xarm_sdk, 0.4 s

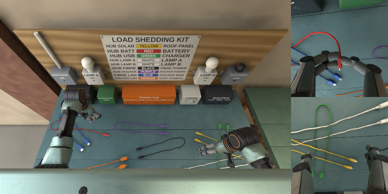R 260 -342 77, 0 0 -100, 0 100 0, 126, tips 0 -75 146, 12 74 147, -12 74 147. L 447 302 59, 1 0 -100, -16 -99 0, 3, tips 0 11 128, 12 -8 130, -12 -10 130. Base. Head 0 58. Camera 121 0 817, 52 0 -85, 0 -100 0
right.set_servo_cartesian([260.3, -341.6, 77.3, 179.9, 0.1, -179.8])
right.set_gripper_position(850)
right.move_thumb(0.0, -74.9, 145.6)
right.move_index(11.5, 73.7, 146.7)
right.move_middle(-11.5, 73.7, 146.7)
left.set_servo_cartesian([446.9, 302.2, 59.0, -179.9, -0.6, -9.0])
left.set_gripper_position(20)
left.move_thumb(0.0, 11.3, 128.4)
left.move_index(11.5, -8.1, 130.3)
left.move_middle(-11.5, -9.6, 130.2)
base.move(0.0, 0.0, 0.0)
head.move(0.0, 58.5)

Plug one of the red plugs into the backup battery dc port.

right.set_servo_cartesian([260.5, -341.6, 77.1, 179.9, 0.0, -179.8])
right.move_index(11.5, 73.6, 146.8)
right.move_middle(-11.5, 73.6, 146.8)
left.set_servo_cartesian([446.9, 317.6, 57.8, -180.0, -0.4, -44.4])
left.set_gripper_position(0)
left.move_thumb(0.0, -6.6, 116.0)
left.move_index(11.5, 7.7, 120.5)
left.move_middle(-11.5, 6.3, 120.0)
head.move(-0.1, 58.3)
